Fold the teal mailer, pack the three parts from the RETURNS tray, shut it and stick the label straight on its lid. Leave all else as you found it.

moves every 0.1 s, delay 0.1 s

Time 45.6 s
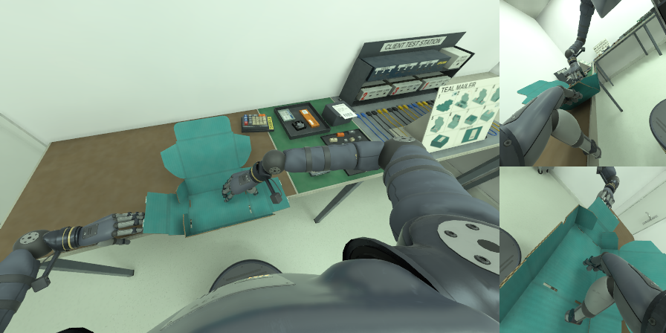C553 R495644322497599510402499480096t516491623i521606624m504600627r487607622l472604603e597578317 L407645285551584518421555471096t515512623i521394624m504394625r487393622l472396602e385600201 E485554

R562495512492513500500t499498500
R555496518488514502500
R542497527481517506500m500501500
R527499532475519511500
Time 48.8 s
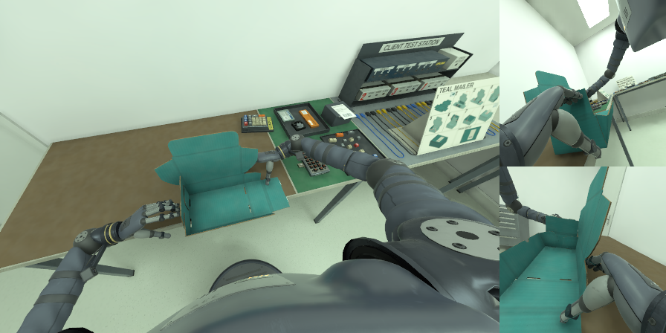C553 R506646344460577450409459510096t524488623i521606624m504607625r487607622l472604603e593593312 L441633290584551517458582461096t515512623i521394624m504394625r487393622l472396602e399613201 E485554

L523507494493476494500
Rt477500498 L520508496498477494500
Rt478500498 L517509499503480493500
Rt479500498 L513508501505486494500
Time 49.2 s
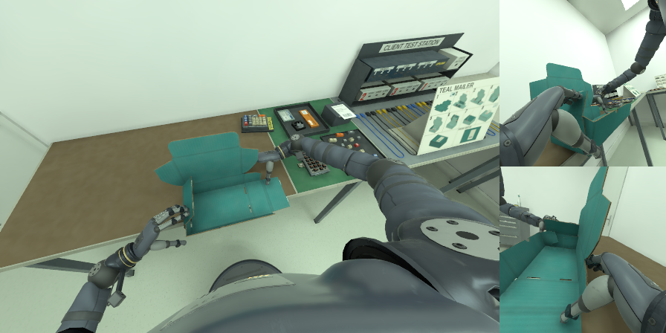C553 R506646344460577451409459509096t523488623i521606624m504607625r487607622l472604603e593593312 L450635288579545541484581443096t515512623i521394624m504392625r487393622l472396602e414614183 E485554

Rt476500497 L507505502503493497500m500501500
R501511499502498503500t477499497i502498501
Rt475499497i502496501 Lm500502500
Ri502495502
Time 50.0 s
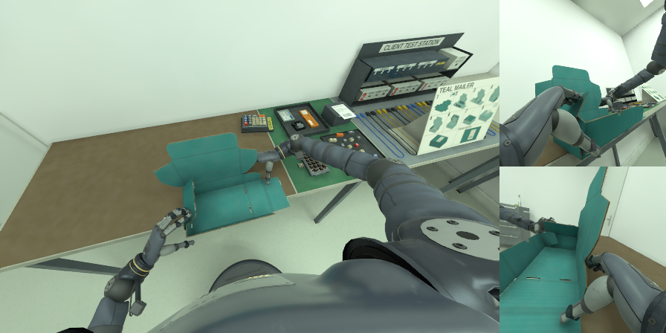C553 R505646344461578451409459509096t523487623i521604625m504607625r487607622l472604603e592593312 L453637289575538554496584446096t515510624i521398625m504397625r488397622l472398604e426616179 E485554

Rt473501497i501493502 L502499506504503499500i500506500m500512500r500511500l500505503
Rt472502496i501493502 L501500506504503500500t500502500i500504501m500501501r500506500l500506503
Rt471502496i501493502 L500500506503503502500t499502500i500503501
L500500507502503503500
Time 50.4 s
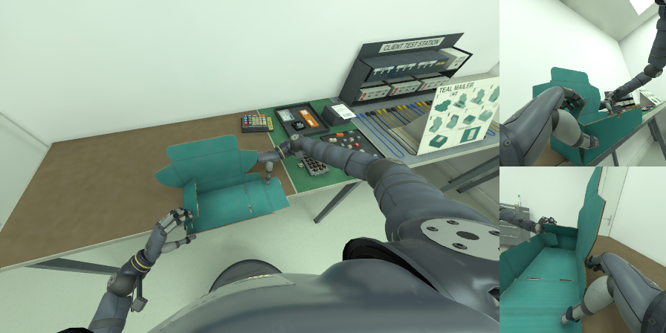C553 R505646344461578451409460509096t522486623i521601626m504607625r487607622l472604603e592592312 L454635290577535553495587450075t516499625i520409625m503409625r488412622l472407608e426618182 E485554

Rt471503496i501493501 L500499507502504503500t499495500i500505500m501503499r500503500l500504501e488501509
Rt471503496 L500499508502505504500
Ri502494501 L500500508502504506500
Ri502494502 L500500508502504508500t498496500m500501500
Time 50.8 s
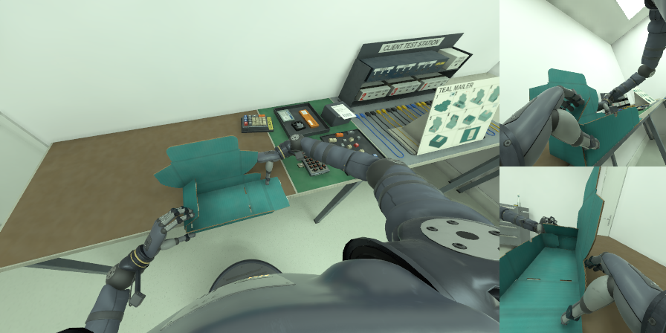C553 R505646344460577451409460510096t521486623i520599626m504607625r487607622l472604603e593593312 L454635292579536550488588454074t516500626i521412625m504409625r488414622l472412609e422619185 E485554

L501499507501504509500t498496500i500503500m500502500r500502500l500502500
L501499506501503507500t498496500i500503500
Rt472503496 L500500505i500503500r500502500
Ri502494501 Lt497496500i500503500m500502500r500502500l500501500
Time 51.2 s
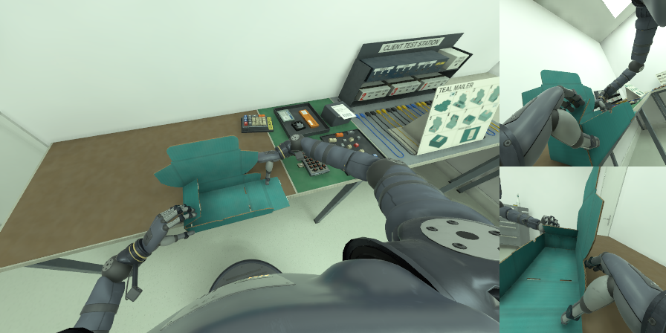C553 R505646344460577451409460510096t521487623i521599626m504607625r487607622l472604603e593593312 L454635293577543547478587457071t518498625i521414625m504411625r488416622l472414610e417618188 E485554

Ri502495501 Li500504500l500501500
Rt473502496i502496500 L500501504499500501500
L502501503497498506500
Rt474502497i502496501 L505501502494495514500t497495500m500501500r500501500l500501500
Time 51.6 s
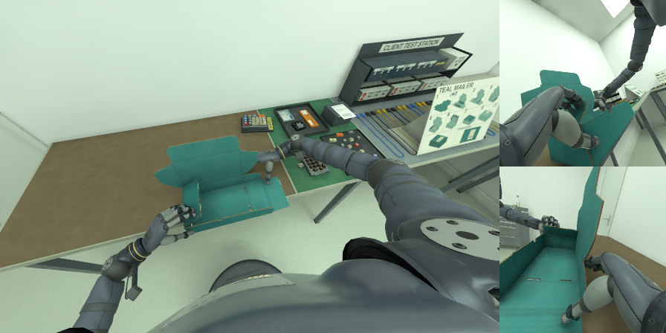C553 R505646344460577451409460510096t521487623i521599626m504607625r487607622l472604603e593593312 L454635293577544546476587457068t518498625i521416625m504413625r488418622l472416610e417618188 E485554

Rt475502497i502494502 L507503502494493519500
Rt474503497i501493502 L507505502495493521500t498495500i500503500m500502500r500502500l500502500e479483489
Rt472503497i501494501 L507508502497493522500m500502500r500503500l500502500e477482492
Ri501495501 L506511502499491524500t498497499i501504500m500503500r500503500l500503500
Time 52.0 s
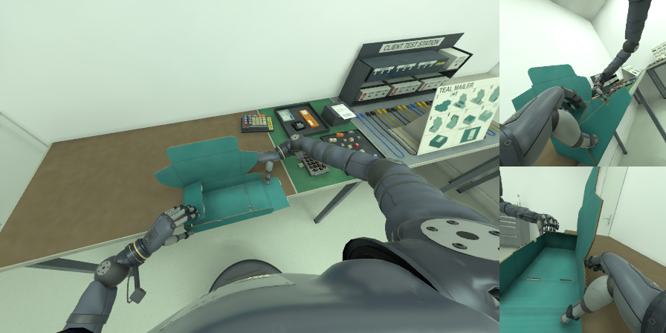C553 R505646344460577451409460510096t522487623i521599626m504607625r487607622l472604603e592592312 L455636293560564548461576448062t517493625i520418625m504414625r488419622l472417610e411612183 E485554

L505512501501489522500t498497499m500503500r500503500
Rt473503497 L505510501504488519500t498497499i500504500m500503500r500503500l500503500e501493489
Rt472503497 L505507501504487517500t499495500i500506500m500505500r500505500l500504500e540509479
Rt471503496 L504505500501486516500t499495500i500507500m500505500r500505500l500505500
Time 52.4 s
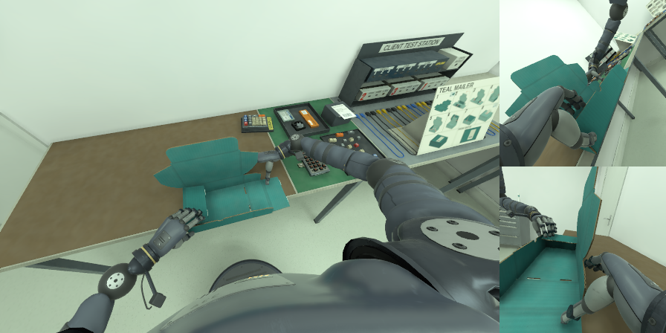C553 R505646344461577451409460509096t522487623i521599626m504607625r487607622l472604603e593592312 L456641293530578556448562441055t516489624i521421625m504417625r488422622l472420610e405606179 E485554

Rt470503496 L501504500498487514500t499495500m500505500r500505500l500505500
Rt470503496i501495501 L499503501498492508500t499495500i500506500m500504500r500504500l500504500
Rt469503495 Lm500504500r500504500l500504500
Rt469503495 L498503503t500499499r500504500l500504500
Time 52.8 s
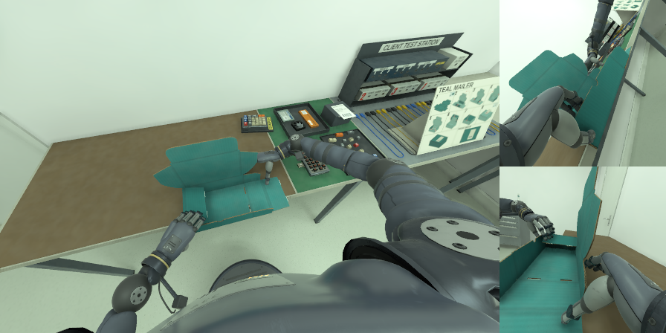C553 R505646344460577451409460510096t521488623i521599626m504607625r487607622l472604603e592593312 L456642292506581559448553433046t516485625i521425626m504423625r488428622l472426610e430612171 E485554

Lt500501499r500501500
R502512501503497504500t469503495 Lt499502500
Lr500501499
L498503501500501500500t499502501i500501500m500498501r500499500l500498500
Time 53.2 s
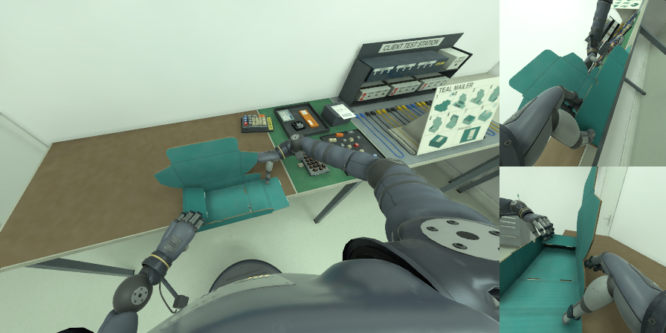C553 R505646344461577451409460510096t519488623i521598626m504607625r487607622l472604603e592592312 L456642292505581559448553433043t516484624i521427626m504426625r488429622l472430610e431612171 E485554

L495504498500502501500t500507501i500492501m499492501r500492501l500489501
Rt472501495 L493504498496506502500t500512500i500484500m500486500r500487501l500481499
Rt473501495 L491500500490512504500t500512500i500484500m500486500r500483500l500480498
L490497504486517505500t500508499i500487498m500487499r500485499l501488498
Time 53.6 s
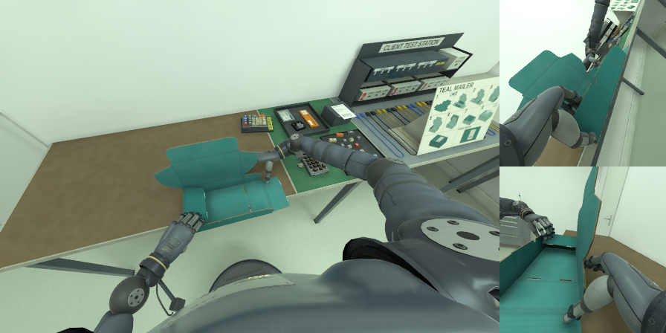C553 R505646344461578451409460509096t518488623i521597626m504607625r487607622l472604603e592592313 L455643291506581559446552434053t515489625i521421626m504420626r488424623l472423611e426611171 E485554

R502513500t474500495 L490497507485521503500i500492498m500491499r500489499
Ri502496501 L490500508488524499500i500495499r500496499l500498499e441495545
L491504509494525493500i500498500m500501500e457496540
L493505509498522489500i500501500e476500532
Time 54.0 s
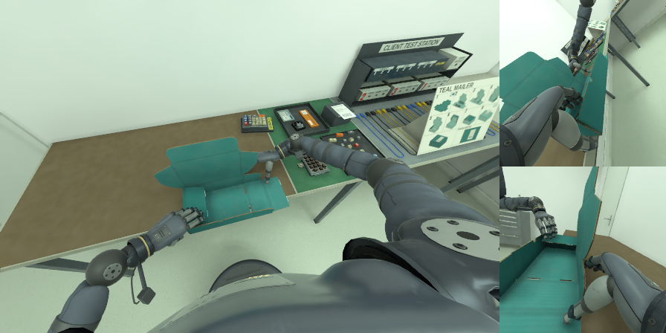C553 R505645344461578451409460509096t518488623i521597626m504607625r487607622l472604603e592592312 L451642291518591538425537445080t515499624i521403624m504404625r488406622l473409608e405611186 E485554

L496502506499513492500i500503501m500504501
Ri501497501 Li500503501m500504501
L501501502i500503501
Rt473500494 Li500504500m500504500
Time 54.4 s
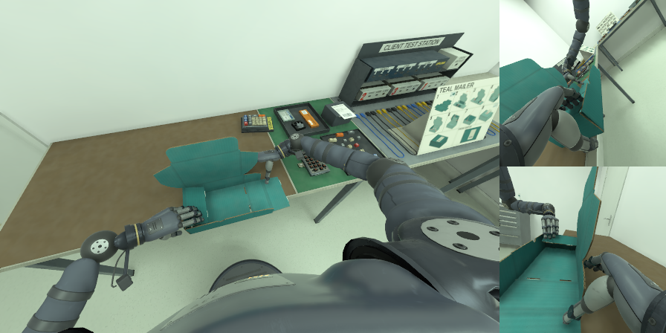C553 R505645344461578451409460509096t518488623i521597626m504607625r487607622l472604603e592592312 L450642293534589531420545461080t515499624i521404625m504405625r488407621l473409608e398610195 E485554

Rt473499494i502498500 Li500504500m500504500
Ri502499500
L500501503t500490500i500501500m501500500r500509500l499509501
Rt474499494 L501500505499501501500t500487500i500500501m500499500r500512500l499512501
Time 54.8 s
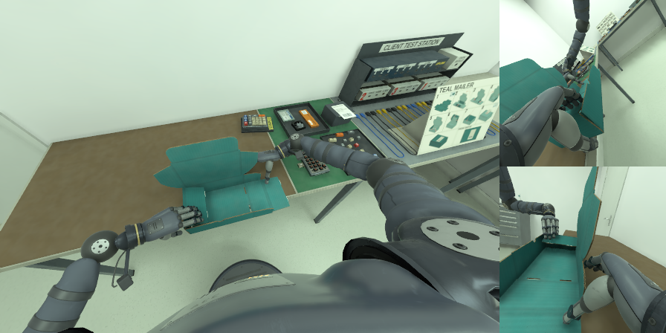C553 R505645344461578451409460509096t518488623i521597626m504607625r487607622l472604603e592592312 L450642293534589531420545461077t515499624i521407625m504407625r488407621l473409608e398611195 E485554

Rt475498495i502499500 L502499507499502500500t500487500r500512500l500511500
L502500507499504498500t500488500r500499500l500509499
Rt476498495 L503500507496505502500t500490500i500499500l500511500
Rt476497495i501498501 L506499507491506511500t500491500i500498499l500512500
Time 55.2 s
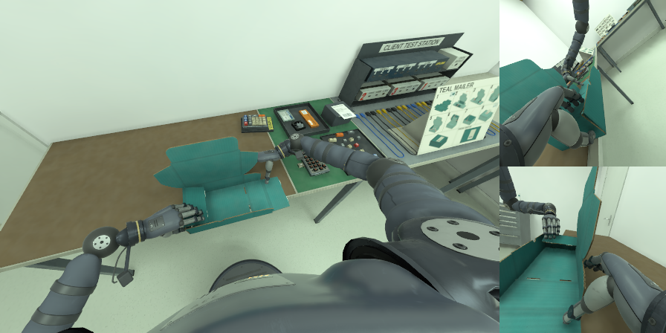C553 R505645344461578451409460509096t518488623i521598626m504607625r487607622l472604603e592592312 L451642294536589529419545463064t515485624i521406626m504406625r488416621l473422609e397611198 E485554

Ri501497501 L507500507489506515500t500503500i500499500r500497500l500499502
Rt475498495i501498501 L505503507492505511500t500496499i500504501m500502500r500499500l500478499
Ri501499500 L503506505494504507500t500494499i500504501m500503500
Rt475497495i501500500 L501507504495504506500i500503500l500487498
